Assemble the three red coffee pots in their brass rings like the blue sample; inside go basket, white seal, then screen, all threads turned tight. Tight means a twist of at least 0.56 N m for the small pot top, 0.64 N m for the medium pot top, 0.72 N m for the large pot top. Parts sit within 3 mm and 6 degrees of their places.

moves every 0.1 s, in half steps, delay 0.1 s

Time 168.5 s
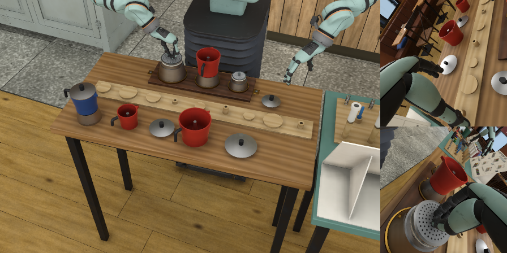C546 R477721550510599502590492457003t513529604i518546606m504545604e401686610 L578704500500600500583500556081t512511603i518410604m503410605e649649564

hold
hold
Le501518498
Le503536497
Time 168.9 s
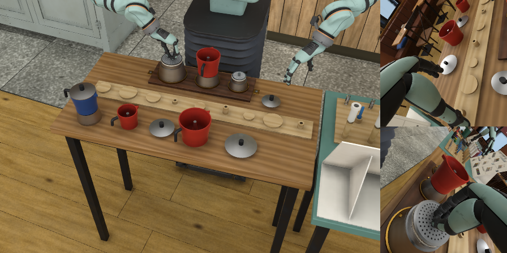C546 R477722550510600502590492457003t513529604i518546606m504545604e401686610 L578703500500600500583500556081t512511603i518410604m503410605e649650564

Le503546495
Le501554496
L499498502e498568494
Le497576497
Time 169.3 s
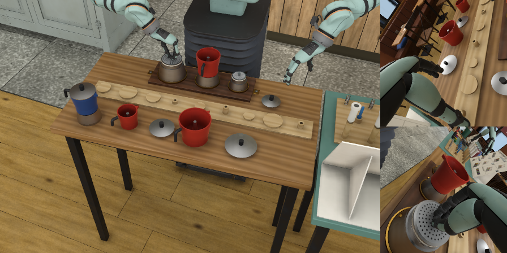C546 R476722550510600502590492457003t513529604i518546606m504545604e401686610 L578703500500600500583500556081t512511603i518410604m503410605e650662563

Le495554495
L501498502
hold
hold
